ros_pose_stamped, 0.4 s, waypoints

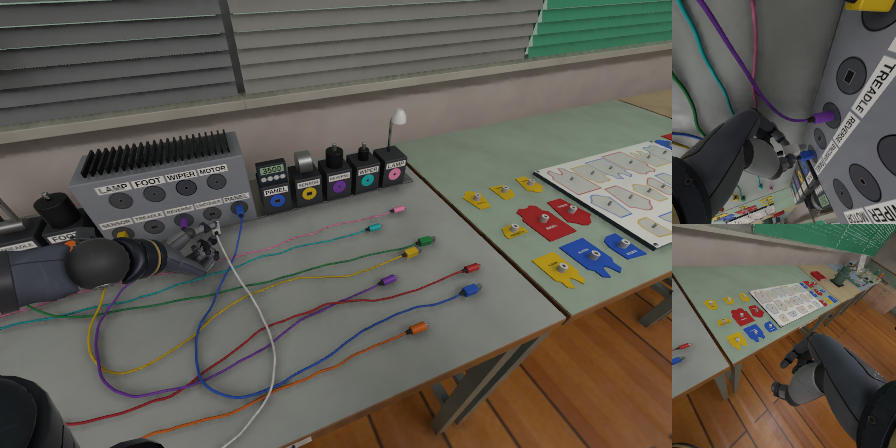R 430 -381 1090, 8 24 -97, 94 -34 0, 13, tips 15 27 125, 15 67 126, 7 43 74, -10 40 66, -22 39 60. L 469 427 856, 99 -17 -1, 1 -2 100, 4, tips 16 -33 124, 16 -59 125, 7 -44 65, -10 -43 58, -22 -41 53. Base. Head 20 43. Camera 128 28 1296, 69 25 -68, 34 -94 0
right_pose: {position: {x: 0.4297, y: -0.3814, z: 1.0902}, orientation: {x: -0.813, y: -0.568, z: -0.105, w: 0.077}}
right_gripper: {position: 0.0131}
right_thumb: {thumb_x: 0.0149, thumb_y: 0.0271, thumb_z: 0.1246}
right_index: {index_x: 0.0150, index_y: 0.0671, index_z: 0.1256}
right_middle: {middle_x: 0.0067, middle_y: 0.0433, middle_z: 0.0740}
right_ring: {ring_x: -0.0098, ring_y: 0.0401, ring_z: 0.0661}
right_little: {little_x: -0.0216, little_y: 0.0392, little_z: 0.0597}
left_pose: {position: {x: 0.4687, y: 0.4265, z: 0.8558}, orientation: {x: 0.550, y: 0.452, z: 0.458, w: 0.533}}
left_gripper: {position: 0.0037}
left_thumb: {thumb_x: 0.0157, thumb_y: -0.0333, thumb_z: 0.1240}
left_index: {index_x: 0.0157, index_y: -0.0594, index_z: 0.1251}
left_middle: {middle_x: 0.0067, middle_y: -0.0445, middle_z: 0.0651}
left_ring: {ring_x: -0.0104, ring_y: -0.0427, ring_z: 0.0578}
left_little: {little_x: -0.0220, little_y: -0.0414, little_z: 0.0528}
base: {forward: 0.0000, left: 0.0000, turn_left: 0.000}
head: {pan: 0.349, tilt: 0.742}

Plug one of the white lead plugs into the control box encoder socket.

right_pose: {position: {x: 0.4292, y: -0.3823, z: 1.0903}, orientation: {x: -0.813, y: -0.568, z: -0.105, w: 0.077}}
right_gripper: {position: 0.0130}
right_thumb: {thumb_x: 0.0150, thumb_y: 0.0277, thumb_z: 0.1239}
right_index: {index_x: 0.0144, index_y: 0.0673, index_z: 0.1251}
right_middle: {middle_x: 0.0066, middle_y: 0.0434, middle_z: 0.0742}
right_ring: {ring_x: -0.0099, ring_y: 0.0402, ring_z: 0.0663}
right_little: {little_x: -0.0214, little_y: 0.0392, little_z: 0.0597}
left_pose: {position: {x: 0.4761, y: 0.4387, z: 0.8492}, orientation: {x: 0.537, y: 0.466, z: 0.458, w: 0.535}}
left_gripper: {position: 0.0000}
left_thumb: {thumb_x: 0.0157, thumb_y: -0.0396, thumb_z: 0.1226}
left_index: {index_x: 0.0162, index_y: -0.0539, index_z: 0.1234}
left_middle: {middle_x: 0.0066, middle_y: -0.0445, middle_z: 0.0653}
left_ring: {ring_x: -0.0106, ring_y: -0.0428, ring_z: 0.0576}
left_little: {little_x: -0.0217, little_y: -0.0413, little_z: 0.0530}
